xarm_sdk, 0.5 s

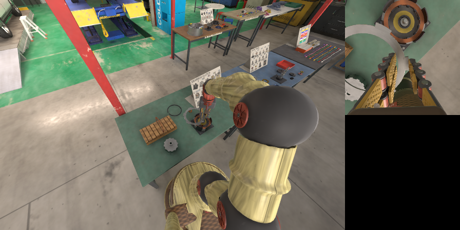R 450 -178 266, 3 -11 -99, -45 -89 9, 22. Base. Camera 46 171 934, 57 -16 -81, -27 -96 0
arm.set_servo_cartesian([449.6, -177.7, 265.8, 175.1, -4.5, -26.5])
arm.set_gripper_position(144)
base.move(0.0, 0.0, 0.0)

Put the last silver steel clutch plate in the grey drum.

arm.set_servo_cartesian([473.2, -286.1, 188.6, 179.7, -0.4, -40.0])
arm.set_gripper_position(2)
